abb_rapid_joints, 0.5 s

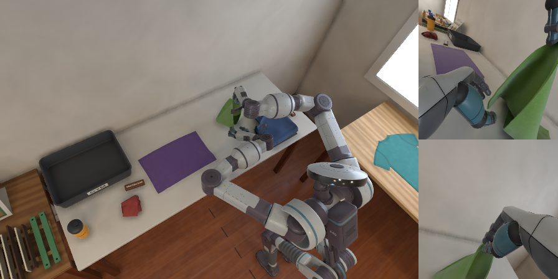R joints 142 21 -87 94 39 -102 88, 885 0 325, 42 -20 -88, 80 -37 47, 0, tips 19 44 154, 30 62 155, 5 64 155. L joints 117 28 -89 118 18 -110 167, 799 8 105, 79 -28 -55, -34 -94 -1, 46, tips 21 -25 153, 30 -91 154, 6 -91 155. Torso joints 273. Base. Camera 115 837 1546, 41 -36 -84, -56 -83 8
T_ROB_R: MoveAbsJ [142.0,20.6,-87.2,94.5,39.4,-102.1,87.8], vmax, fine, tool0;
T_ROB_R: g_MoveTo 0.0;
T_ROB_R: Set_thumb [18.7,44.1,154.4];
T_ROB_R: Set_index [29.6,61.7,154.6];
T_ROB_R: Set_middle [5.3,63.8,154.7];
T_ROB_L: MoveAbsJ [117.1,28.2,-89.2,117.6,18.1,-109.8,167.4], vmax, fine, tool0;
T_ROB_L: g_MoveTo 45.6;
T_ROB_L: Set_thumb [20.9,-25.2,153.0];
T_ROB_L: Set_index [30.1,-91.3,154.4];
T_ROB_L: Set_middle [5.6,-91.1,154.7];
Set_torso [272.8];
Set_base [0.0,0.0,0.0];

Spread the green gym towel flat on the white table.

T_ROB_R: MoveAbsJ [142.0,20.6,-87.1,94.4,39.5,-102.1,87.7], vmax, fine, tool0;
T_ROB_R: Set_thumb [24.2,75.9,142.6];
T_ROB_R: Set_index [28.1,43.3,145.7];
T_ROB_R: Set_middle [6.8,54.1,149.7];
T_ROB_L: MoveAbsJ [112.9,27.8,-85.1,112.8,14.1,-106.3,162.6], vmax, fine, tool0;
T_ROB_L: g_MoveTo 45.8;
T_ROB_L: Set_thumb [21.0,-25.1,153.0];
T_ROB_L: Set_index [30.0,-91.6,154.3];
Set_base [0.0,0.1,0.0];
